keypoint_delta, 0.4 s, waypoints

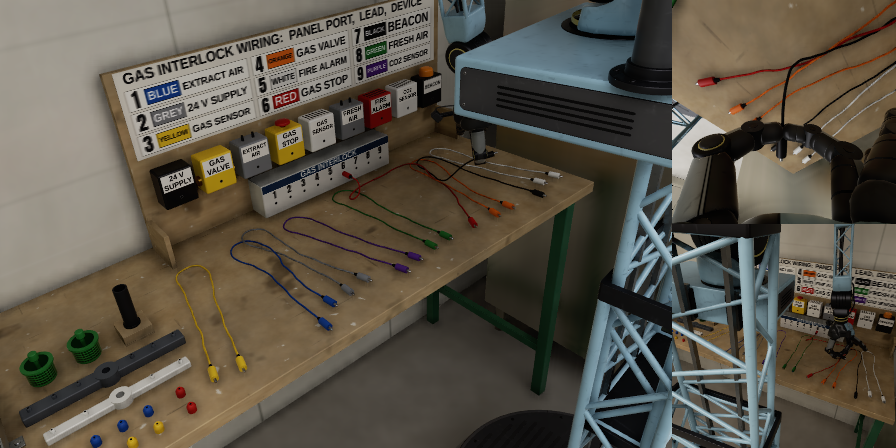R 307 641 1303, 13 99 8, 8 -10 99, 0, tips 0 -13 158, 30 126 156, 0 7 160, -30 124 157. Base. Camera 757, -5 53 85, 100 9 0

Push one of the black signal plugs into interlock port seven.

R450495513485503505458502508t500509494i500500500m500485490r500500500 B500500500
